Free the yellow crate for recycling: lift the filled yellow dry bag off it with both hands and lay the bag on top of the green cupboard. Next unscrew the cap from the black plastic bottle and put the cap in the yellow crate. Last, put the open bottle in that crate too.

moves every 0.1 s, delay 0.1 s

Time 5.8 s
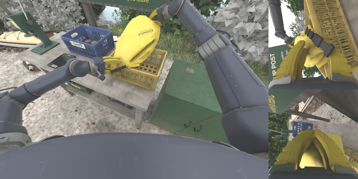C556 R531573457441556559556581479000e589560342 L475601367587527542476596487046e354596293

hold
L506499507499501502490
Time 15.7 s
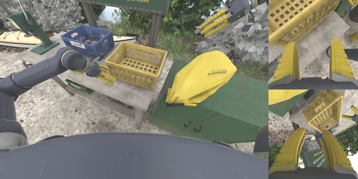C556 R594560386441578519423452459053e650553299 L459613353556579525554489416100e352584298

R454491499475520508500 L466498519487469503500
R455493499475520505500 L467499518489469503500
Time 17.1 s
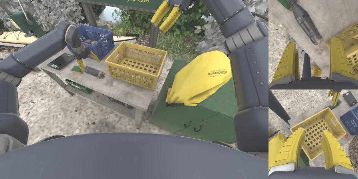C556 R531554386440576474453492588053e607547335 L420613380501598519577487563100e358573311

R458501502475518488500 L484501518492471503500e513484518
R458501501475518488500 L487500514494476502500e511486514
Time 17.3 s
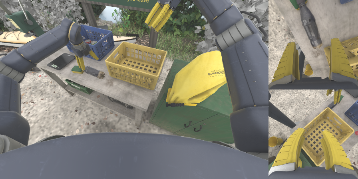C556 R522554387441574468465512593053e598546339 L416613384496599512560493579100e361570315

R458500501476518488500 L492501510496483501500e507489509
R459501501476518488500 L495500505498491501500e503492504
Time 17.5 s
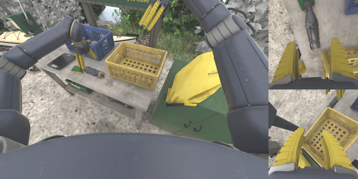C556 R511554387444573460484537591053e589544342 L413613388492600505541499591100e364567318

R459501501476518488500
R459501501477517488500
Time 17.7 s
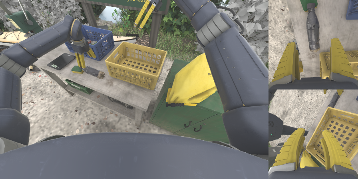C556 R502554387445570455500554584053e579543344 L412613389491600503537500593100e365565320

R461500500478516489500
R468500501482513491500
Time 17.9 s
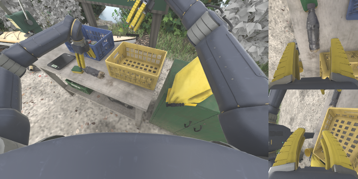C556 R496554387445567451511564576053e569542345 L412613389491600503537500593100e365565320

R478501501488510493500
R489500500494505496500
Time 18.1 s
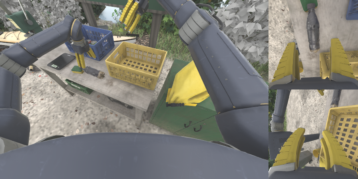C556 R488554388444564447523573564053e560541346 L412613389491600503537500593100e365565320

R497500500498502499500
hold
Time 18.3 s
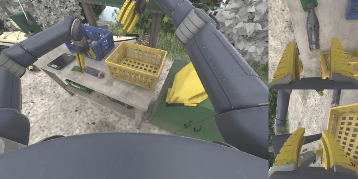C556 R486554387444563446529576559053e557540346 L412613389491600503537500593100e365565320

hold
L499511501500500499500
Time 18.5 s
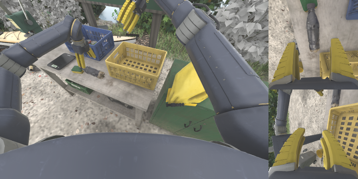C556 R486554388444563446529576558053e557540346 L412613389491600503537500593100e364565319

L496524502500501498500
L494535503499502498500
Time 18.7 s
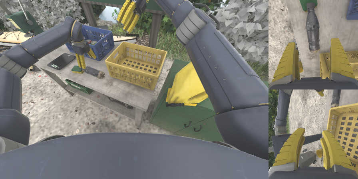C556 R486554388444563446529576559053e557540346 L412616389492600503537500593100e364566319

L494541503
L496542503500501499500
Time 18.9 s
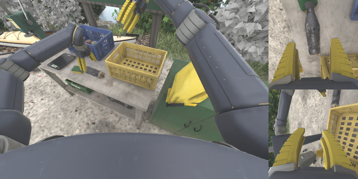C556 R486554388444563446529576559053e557540346 L411622390493600503538500592100e364570318

L496539502500501499488
L497531501
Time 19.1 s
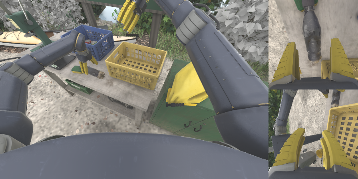C556 R486554388444563446529576559053e557540346 L410631391494600502539500592100e365575318

L498524501
L499518501
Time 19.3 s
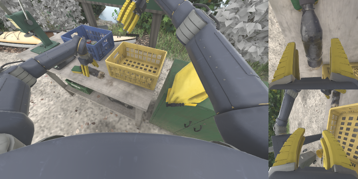C556 R486554388444563446529576559053e557540346 L409638391495600502540500592100e366579317

L499515500500500500460
L500509500500500500466
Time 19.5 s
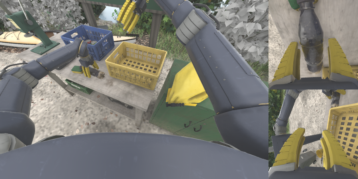C556 R486554388444563446529576559053e557540346 L409643391495600502540500592085e366581317

hold
hold
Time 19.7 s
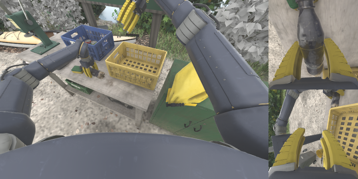C556 R486554388444563446529576559053e557540346 L409645391495600502540500592062e367582316

hold
hold
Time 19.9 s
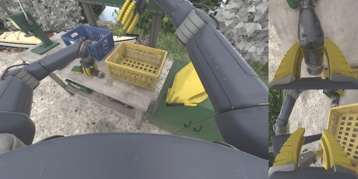C556 R486554388444563446529576559053e557540346 L409645391495600502540500592057e367583316

hold
hold
L502488498
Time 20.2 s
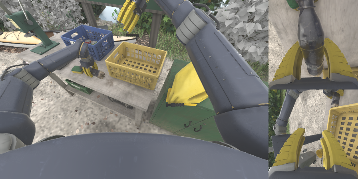C556 R486554388444563446529576559053e557540346 L409645391495600502540500592057e367583316

L505475497
L508460496
